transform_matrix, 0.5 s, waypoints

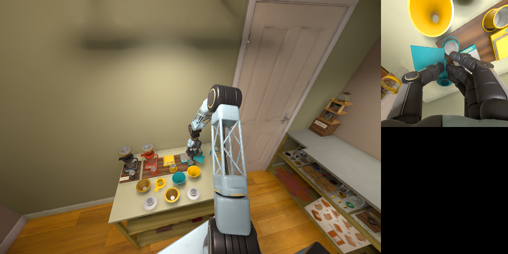R 698 -229 155, -1 0 -100, 75 66 0, 0, tips 0 -12 174, 30 20 178, 0 11 175, -30 20 179. Base. Camera 18 162 1000, 73 -38 -58, -46 -89 0
matrix: -0.661 0.750 -0.005 0.698 0.750 0.661 0.001 -0.229 0.004 -0.003 -1.000 0.155; gripper: 0.000; thumb: 0.000 -0.012 0.174; index: 0.030 0.020 0.178; middle: 0.000 0.011 0.175; ring: -0.030 0.020 0.179
base: 0.000 0.000 0.000

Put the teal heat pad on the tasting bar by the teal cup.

matrix: -0.884 0.468 0.000 0.794 0.468 0.884 0.004 -0.164 0.002 0.004 -1.000 0.154; thumb: 0.000 0.005 0.166; index: 0.030 0.019 0.179; middle: 0.000 -0.006 0.167
